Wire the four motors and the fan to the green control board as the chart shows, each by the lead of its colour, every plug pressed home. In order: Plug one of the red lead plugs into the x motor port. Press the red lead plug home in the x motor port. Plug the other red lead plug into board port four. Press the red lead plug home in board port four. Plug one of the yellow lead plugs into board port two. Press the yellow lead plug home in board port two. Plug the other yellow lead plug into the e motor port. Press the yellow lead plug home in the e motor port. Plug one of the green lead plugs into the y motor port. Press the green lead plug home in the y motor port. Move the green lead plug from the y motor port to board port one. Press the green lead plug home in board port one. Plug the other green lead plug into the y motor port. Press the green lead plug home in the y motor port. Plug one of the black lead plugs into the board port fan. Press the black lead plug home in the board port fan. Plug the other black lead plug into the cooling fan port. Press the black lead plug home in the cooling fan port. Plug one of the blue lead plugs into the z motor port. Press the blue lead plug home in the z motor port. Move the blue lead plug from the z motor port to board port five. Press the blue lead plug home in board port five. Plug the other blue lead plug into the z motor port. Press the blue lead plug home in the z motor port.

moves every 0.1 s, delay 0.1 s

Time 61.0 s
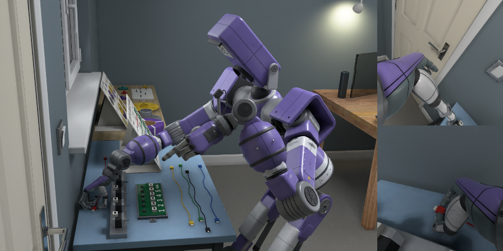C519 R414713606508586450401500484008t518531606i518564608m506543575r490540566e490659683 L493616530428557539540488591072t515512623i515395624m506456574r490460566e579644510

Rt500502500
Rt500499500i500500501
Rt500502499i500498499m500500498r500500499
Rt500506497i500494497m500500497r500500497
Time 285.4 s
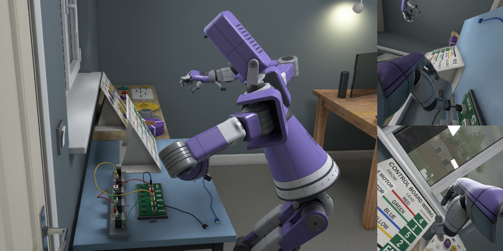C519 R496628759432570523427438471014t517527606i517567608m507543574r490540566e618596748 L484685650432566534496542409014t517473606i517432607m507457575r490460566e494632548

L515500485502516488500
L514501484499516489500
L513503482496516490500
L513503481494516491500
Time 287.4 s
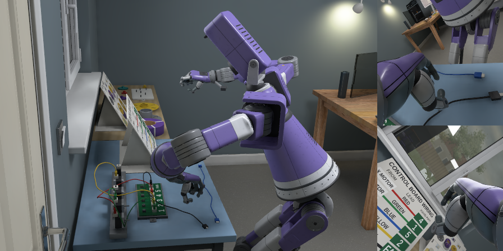C519 R496628759432570523427438471014t517527606i517567608m507543574r490540566e618596748 L510698604521598497431512428014t517473606i517432607m507457575r490460566e504616532

L508512478486512493500
L507512479486512494500e488507514
L508512479485512494500e489511514
L507512479485511494500e489511515
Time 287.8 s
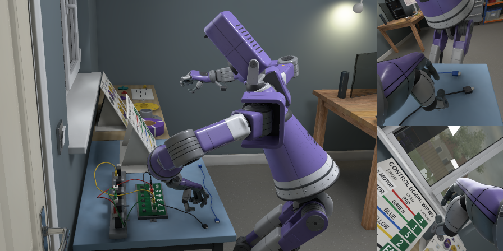C519 R496628759432570523427438471014t517527606i517567608m507543574r490540566e618596748 L513703594527593473421505439014t517473606i517432607m507457575r490460566e499618537

L505510481487510495500e490508514
L503507485490509497500e493508511
L503504492494506498500
L501502497
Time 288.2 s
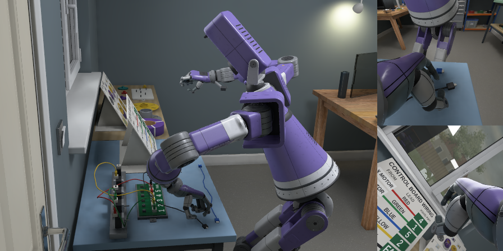C519 R496628759432570523427438471014t517527606i517567608m507543574r490540566e618596748 L515707586527585455413500450014t517473606i517432607m507457575r490460566e496622543

hold
hold
L507506494501499501500
L513511488503499502500
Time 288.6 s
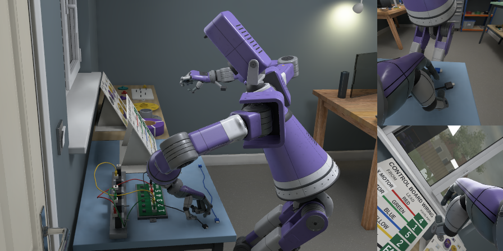C519 R496628759432570523427438471014t517527606i517567608m507543574r490540566e618596748 L515707585526585454413500451014t517473606i517432607m507457575r490460566e495623543

L513513488
L508512493e508509493
L503509497e505510497
L500506499e503506498
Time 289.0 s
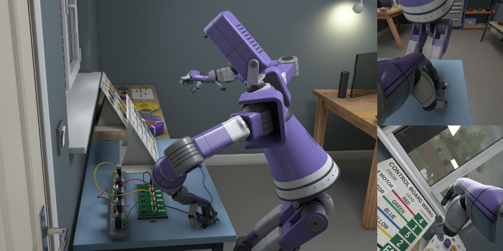C519 R496628759432570523427438471014t517527606i517567608m507543574r490540566e618596748 L520712581526586456413500450014t517473606i517432607m507457575r490460566e499625539

L500503500e502504499
Le501502500
hold
hold
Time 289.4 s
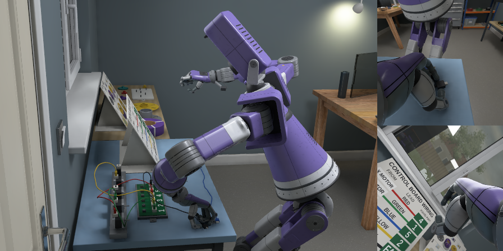C519 R496628759432570523427438471014t517527606i517567608m507543574r490540566e618596748 L520713581525586456413500450014t518473606i517433607m507457575r490460566e500627539

Lt499498499i500503499m500500499r500500499
L500503499t500494498i501506498m500500497r500500497
Lt500491497i501509497
L500502500t500492498i501507498m500500497r500500497
Lt500494499i501505499m500500497r500500497
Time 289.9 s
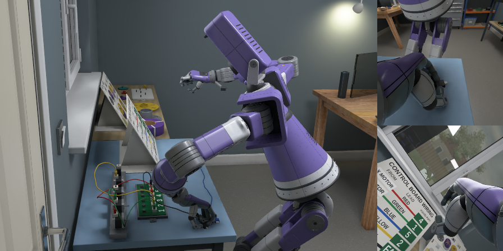C519 R496628759432570523427438471014t517527606i517567608m507543574r490540566e618596748 L520713581526586456413500450005t518468604i518439605m507457572r490459564e500627539

L500500500t500494499i501505499m500500497
L500498500t500493499i501506499m500500497r500500497
L500494500t500493498i501507498m500500497r500500497
L500490500m500500497
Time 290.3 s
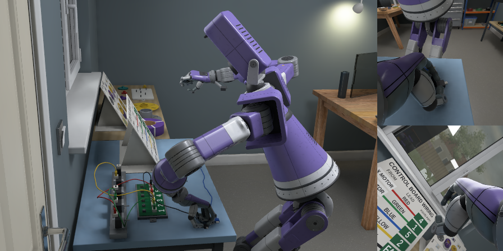C519 R496628759432570523427438471014t517527606i517567608m507543574r490540566e618596748 L520713581526586456413500450004t518466605i518439607m507457568r490459560e500627539

L500487500t500496498i500504498m500500497r500499497
L500485500t500497499i500503499m500500497
L500484500m500499498
L500489500r500499499
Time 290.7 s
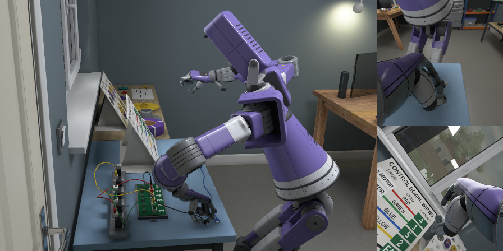C519 R496628759432570523427438471014t517527606i517567608m507543574r490540566e618596748 L520707581525586456413500450004t518466606i518439607m507457564r490458557e501625537

Li501504498
hold
hold
L499498504505495500500
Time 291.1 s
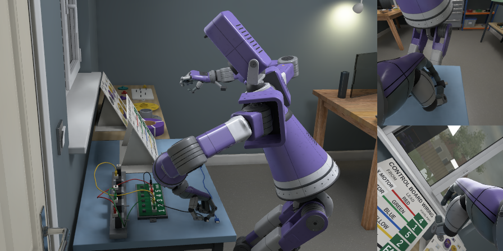C519 R496628759432570523427438471014t517527606i517567608m507543574r490540566e618596748 L520705581525586456413500450004t518466606i518439607m507456564r490458556e502623536

L497495507510491501500
L496492508513489502500
L494491509514489503500
L493490510515489504500
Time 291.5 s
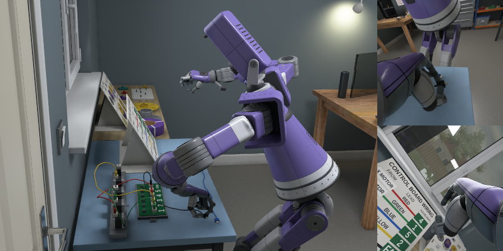C519 R496628759432570523427438471014t517527606i517567608m507543574r490540566e618596748 L519703584528591469419506442004t518466606i518439607m507456564r490458556e506622531

L492490510515489504500
L491489510515489504500
L491488510515489505500
L491486511515489506500
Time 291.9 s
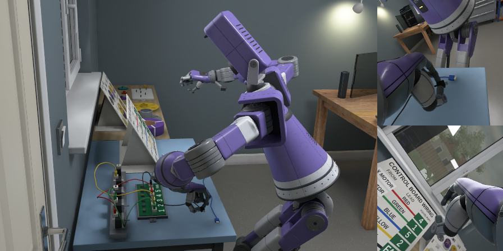C519 R496628759432570523427438471014t517527606i517567608m507543574r490540566e618596748 L516699589527596493428515432004t518466606i518439607m507456564r490458556e514620524

L491486511515489506500
L490485512514489506500
L490484513514489506500
L491484514515490506500
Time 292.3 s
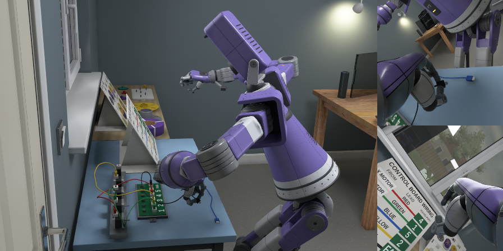C519 R496628759432570523427438471014t517527606i517567608m507543574r490540566e618596748 L511692596517596520439526425004t518466606i518439607m507456564r490458556e522618519

L490484515515490507500t501496499i501505498m500499500
L488482517515489507500
L487480518514489507500i500504498r500499500
L487479519513489508500t500495498i500505498m500500499
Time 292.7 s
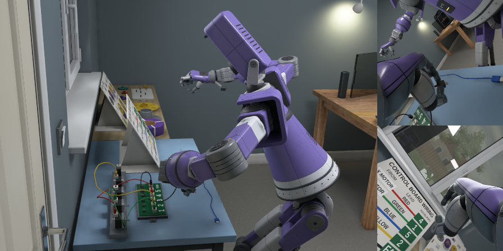C519 R496628759432570523427438471014t517527606i517567608m507543574r490540566e618596748 L506685603504591542448537423005t518466606i519439608m507455564r490458556e528617515

L485478521513489508500i501506497
L482475525514489508500t500493497i501507497
L480475527513489509500i502508496
L477475531511488509500t501491496
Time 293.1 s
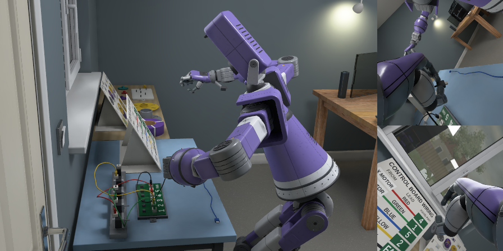C519 R496628759432570523427438471014t517527606i517567608m507543574r490540566e618596748 L499675613487581557455547424004t518466606i518439608m507455563r490457556e531616514

L474475534510487508500i502509496
L470477536508488508500i501509495
L468481536505488507500t501491496
L464486537503487506500
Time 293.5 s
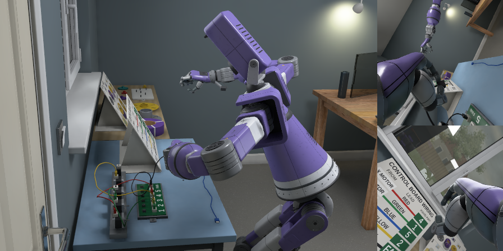C519 R496628759432570523427438471014t517527606i517567608m507543574r490540566e618596748 L487665628468571563463552423004t518466606i518440608m507455563r490457556e525618517

L462491536502486505500
L460497535500486505500
L458500535498485504500
L458503534496485504500e461504534
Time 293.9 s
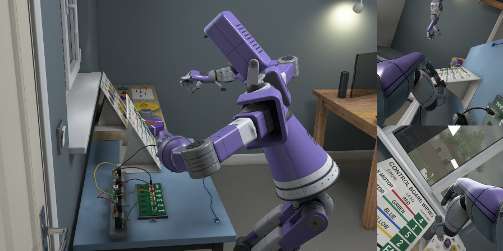C519 R496628759432570523427438471014t517527606i517567608m507543574r490540566e618596748 L471662642452567556475551418004t518466606i518440608m507455563r490457556e511622526

L457506533495485505500e463505538
L457509530493486506500
L456511529491486507500
L458515527489486507500
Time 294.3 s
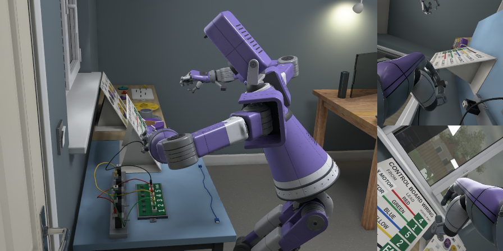C519 R496628759432570523427438471014t517527606i517567608m507543574r490540566e618596748 L456664654439567542488544411004t518466606i518440608m507455563r490457556e496623542

L460518525488486507500
L463519521487487507500
L465520518486488507500e481496549
L467520516486488507500e485498548
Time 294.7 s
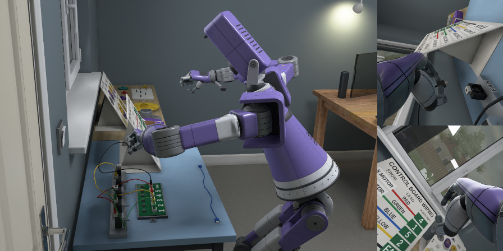C519 R496628759432570523427438471014t517527606i517567608m507543574r490540566e618596748 L439671663427566518502529404004t518466606i518440608m507455563r490457556e486622561

L470520514487489507500e489502546
L478524511490492506500e494508538
L487525507493495504500e499514526
L494524503e501516515
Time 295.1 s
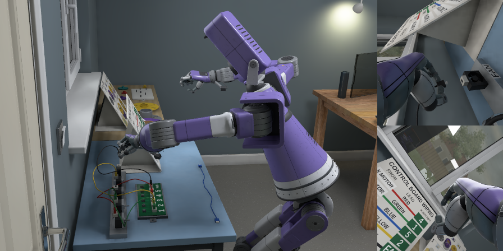C519 R496628759432570523427438471014t517527606i517567608m507543574r490540566e618596748 L426682669419559494516511402004t518466606i518440608m507455563r490457556e482623579

L499519501e502514506
L500511500t499493497i501507497e501508503
Lt499496498i501504498
L500500500
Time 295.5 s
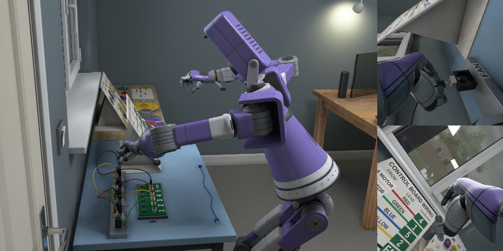C519 R496628759432570523427438471014t517527606i517567608m507543574r490540566e618596748 L425688669419558492517510402004t518466606i518439608m507455563r490457556e483628583

hold
Lm500500501
L501501500501500501500t501494498i501506497r500501501
L502502501502499504500t501491496i501509495
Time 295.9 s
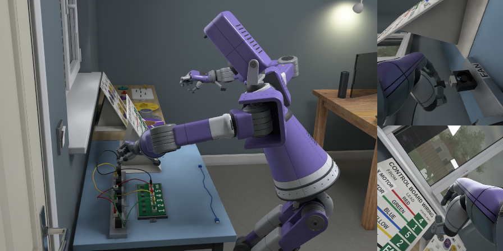C519 R496628759432570523427438471014t517527606i517567608m507543574r490540566e618596748 L425688669419558492516510402005t517466606i518439608m507455563r490457556e483628583

L503503502502499506500
L502502502i502509495m500500499r500499499
hold
hold
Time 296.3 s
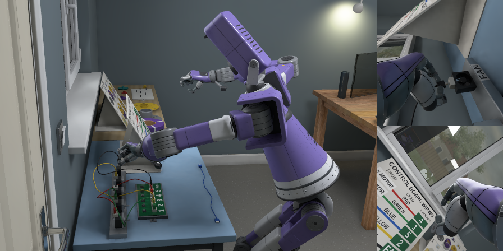C519 R496628759432570523427438471014t517527606i517567608m507543574r490540566e618596748 L426689669416554493517513402004t517466606i518439608m507455563r490457557e484632583

hold
hold
L500500500499500501500
L500501500
L500503500
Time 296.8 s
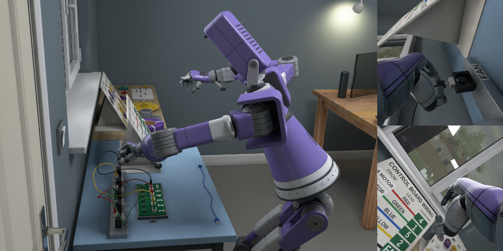C519 R496628759432570523427438471014t517527606i517567608m507543574r490540566e618596748 L426689670415553493517513402004t517466606i518439608m507455563r490457556e484632583

L500503500
L500502500
L500503500
hold
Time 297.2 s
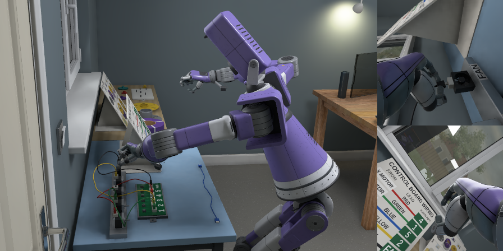C519 R496628759432570523427438471014t517527606i517567608m507543574r490540566e618596748 L426689670415553492517513402004t517466606i518439608m507455563r490457556e484633583

Lt501490495i501510494
Lt502488494i502512493
Lt502486493i503513492
Lt502484492i503515491
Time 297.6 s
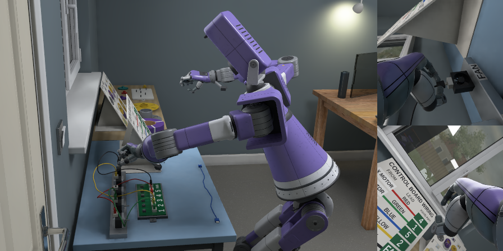C519 R496628759432570523427438471014t517527606i517567608m507543574r490540566e618596748 L426690670415553493517513402004t517466606i518439608m507455563r490457556e484633583

L500502500t503482490i504517489
L501503500t503482489i502519488
L501504500
L500505501t504481489i504518488
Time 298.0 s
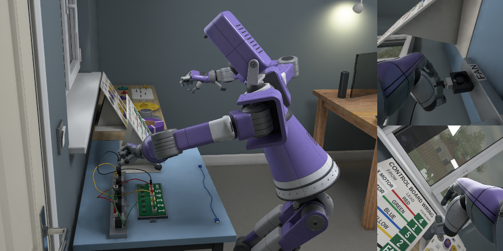C519 R496628759432570523427438471014t517527606i517567608m507543574r490540566e618596748 L426690670415553492517513402004t516466606i518439608m507455563r490457556e484633583

L500506501
L501507501
L501508501
L501508501
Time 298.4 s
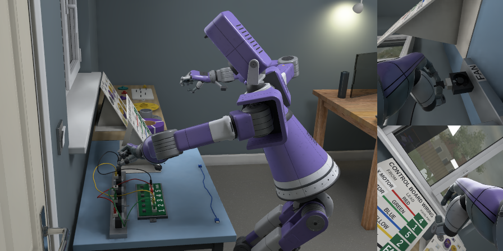C519 R496628759432570523427438471014t517527606i517567608m507543574r490540566e618596748 L426691670415552493517513402004t515466606i518439608m507455563r490457556e484634584

hold
hold
hold
hold
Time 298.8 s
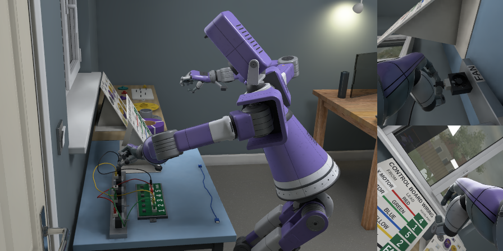C519 R496628759432570523427438471014t517527606i517567608m507543574r490540566e618596748 L426691670415553492517513402004t515466606i518439608m507455563r490457556e484635584

L500503500t504490496i502510495
L500501500t500499500i500501500
Lt500501500i500499500
L500501500t500502500i500498500
Lt500503501i500498500
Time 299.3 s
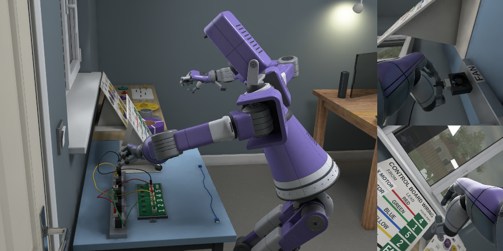C519 R496628759432570523427438471014t517527606i517567608m507543574r490540566e618596748 L427691670415553493517513402005t514466606i518439608m507455563r490457556e484634584

Lt500503500i499497500
hold
L500499500t501501500m500501504r500502504
L499495500501500500500t502501500m500501506r500503506
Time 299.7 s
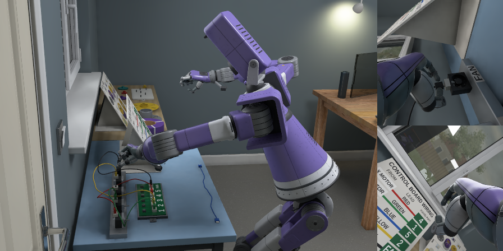C519 R496628759432570523427438471014t517527606i517567608m507543574r490540566e618596748 L426691670415553492517513402010t514469606i518435608m507455563r490457556e484634584

L497490500502500500500m500500507r500503507
L496487500503500500500t502501500i500500499m499500506r500501506
L497488499m499500505e498492497
L498493499501500501500m500501504e499494497
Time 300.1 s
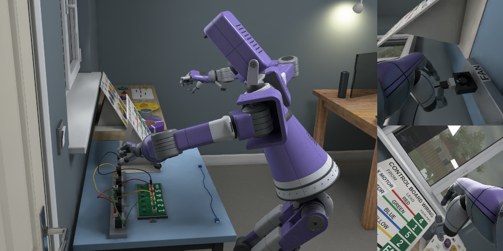C519 R496628759432570523427438471014t517527606i517567608m507543574r490540566e618596748 L426688670415553494517515403010t516470606i517435608m507456570r490460563e484633583

Lm500500502r500500501
Lm500500501r500500501
hold
L500500500t500497500i500502500
L500500499t500495500i500505500
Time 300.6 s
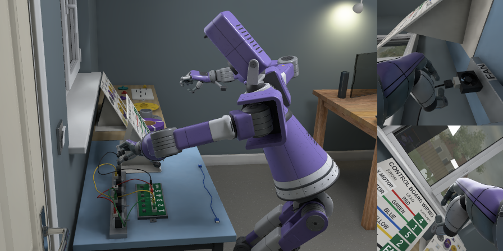C519 R496628759432570523427438471014t517527606i517567608m507543574r490540566e618596748 L425686670415552494516516403011t517471606i517435608m506457574r490460566e484632582

L500499498
Li500505500
Li500505500
Lt500499500i500505500
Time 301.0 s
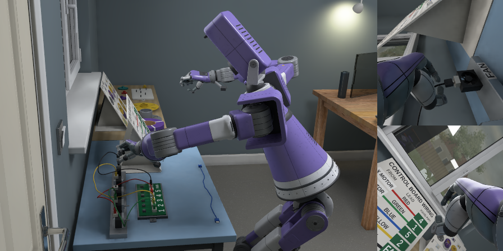C519 R496628759432570523427438471014t517527606i517567608m507543574r490540566e618596748 L425686669415552494516516403004t517466606i518439608m506457574r490460566e484632582

Lt500498500i500505500
L500502500t500497500i500505500
L501503501i501505500
L501504502t500497500i500504499
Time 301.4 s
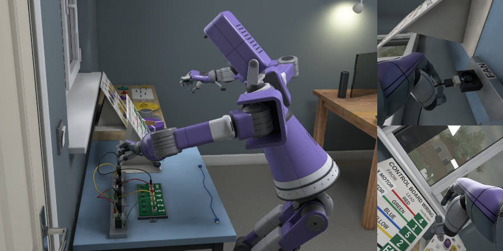C519 R496628759432570523427438471014t517527606i517567608m507543574r490540566e618596748 L425686669415552494516516403000t517465606i519444608m506457574r490460566e484632582

L501503502t500497500i501505499
L500505500t501496500i501505499
L500507499t501496500i501505498
L500509499t501498500i500501499
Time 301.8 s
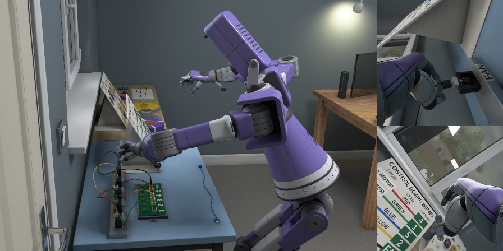C519 R496628759432570523427438471014t517527606i517567608m507543574r490540566e618596748 L425687670415552494516516403000t517462607i519448609m506457574r490460566e484633582

L501511498500500499500t501498498i500504497
L502513498t501496497i501507496m500500498r500500497
L502515498t502494496i502509495m500500497
Lt502494497m500500497r500500497
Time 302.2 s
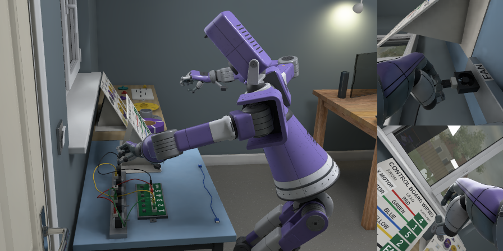C519 R496628759432570523427438471014t517527606i517567608m507543574r490540566e618596748 L425688670415552495516517403000t517461606i519447608m506456573r490460565e484634582

Lm500500497r500500497
Li500508497m500500497
Lm500500497r500500497
Lm500500497r500500497
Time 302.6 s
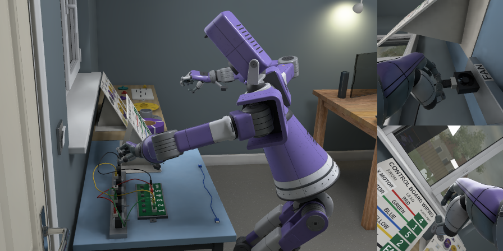C519 R496628759432570523427438471014t517527606i517567608m507543574r490540566e618596748 L425688670415552495516517403000t517460605i520448607m506456569r490460561e484634583

Lm500500497
Lm500500497r500499497
Lm500500497
L501511498
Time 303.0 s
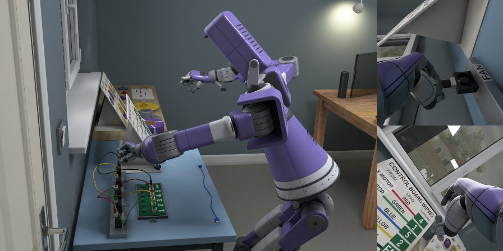C519 R496628759432570523427438471014t517527606i517567608m507543574r490540566e618596748 L425688670415552495516517403000t517459605i519448607m506456565r490459558e484634582

L501506499t501500499i501502498m500500501r500500502
L500502500t501507501i499493500m500500505r500501505
L500501500t500513502i498486500m500500509r500501505
Lt501511501i498486501m500500509r500501506
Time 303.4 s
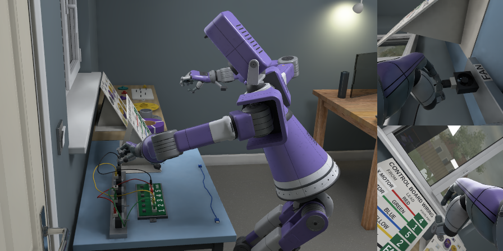C519 R496628759432570523427438471014t517527606i517567608m507543574r490540566e618596748 L425688670415553494517516403000t517461605i519446607m506456566r490459559e484634582

L500501500t501512502r500500505
L501500500t501506500m500500502
L510494503t500502500e498493499
L522488504500500499500t500499500
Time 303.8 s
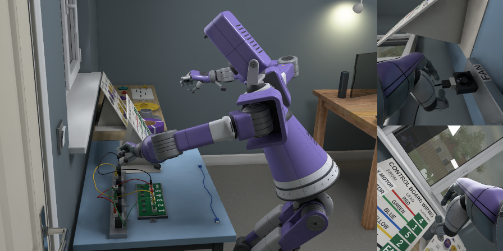C519 R496628759432570523427438471014t517527606i517567608m507543574r490540566e618596748 L425688670415553494516516403016t517475607i517433608m506457574r490460565e484634583

L534482503504500497500
L542479501509499495500t500499500i500501500
L544481501513497494500e504504485
L542485504516496493500e505509490
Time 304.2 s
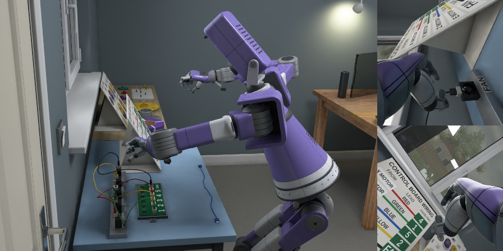C519 R496628759432570523427438471014t517527606i517567608m507543574r490540566e618596748 L438682671417556497517521404015t517474607i517433608m506457574r490459566e484632578

L537491508516496492500e505514496
L535496511516496491500e506519501
L532498513516496492500e506521505
L530499514516495492500e507522508
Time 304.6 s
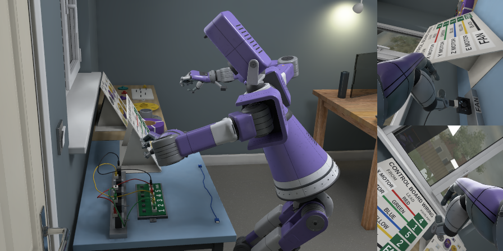C519 R496628759432570523427438471014t517527606i517567608m507543574r490540566e618596748 L455678674425565507526539412014t517474607i517433608m506457574r490459566e486637576

L528502515516495491500e508523510
L526502515515495490500
L525504515515495490500
L524504515515495490500
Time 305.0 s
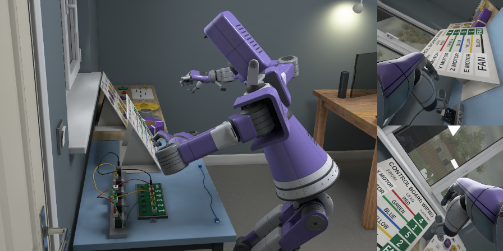C519 R496628759432570523427438471014t517527606i517567608m507543574r490540566e618596748 L467678680434573517538553424014t517474607i517433608m506457574r490459566e489646580

L523506515514495490500
L523507515513494489500e512521515
L522507515513493488500e513519516
L522507515513494488500e514520515
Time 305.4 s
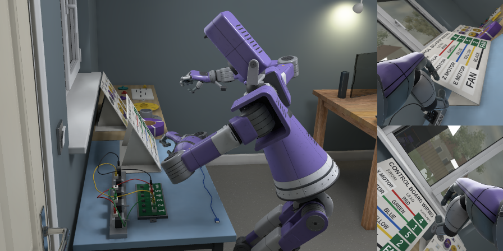C519 R496628759432570523427438471014t517527606i517567608m507543574r490540566e618596748 L476680685443577527551559438014t517474607i517433608m506457574r490459566e495656585

L522508514512494488500e516520515
L522509513512493487500e518521515
L521509513511492487500e519519516
L520511513510492487500e519519516
